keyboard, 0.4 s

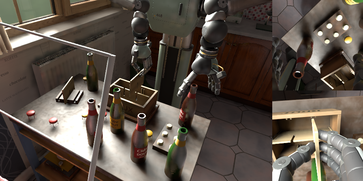R 49 490 868, 8 100 -4, 88 -9 -46, 0, tips 0 -11 144, 23 7 146, 0 7 147, -23 6 146. L 259 426 628, -1 100 0, -96 -1 -29, 126, tips 0 76 145, 23 -74 147, 0 -74 147, -23 -74 147. Base. Camera 702, 3 57 82, 100 -5 0

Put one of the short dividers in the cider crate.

R> d2 f5 s1
